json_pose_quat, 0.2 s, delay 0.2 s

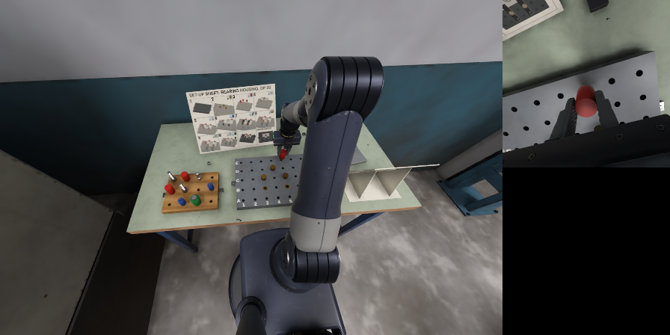R 510 -46 88, 0 0 -100, 0 -100 0, 29. Base. Head -5 55. Camera 14 147 695, 57 -5 -82, -8 -100 0
{"arm": {"position": [0.510, -0.046, 0.088], "rotation": [0.001, 1.000, -0.002, 0.002], "gripper": 0.029}, "base": [0.000, 0.000, 0.000], "head": [-0.084, 0.960]}

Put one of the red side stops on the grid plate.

{"arm": {"position": [0.508, -0.043, 0.088], "rotation": [0.001, 1.000, -0.003, 0.002], "gripper": 0.000}, "base": [0.000, 0.000, -0.001]}
